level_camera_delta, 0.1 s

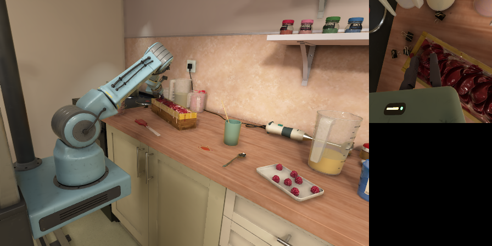R -131 257 1314, 27 67 69, 93 0 -36, 25. Base. Camera 1269, 2 31 95, 100 -5 0

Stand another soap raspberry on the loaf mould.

R508480490500503500500 B500500500
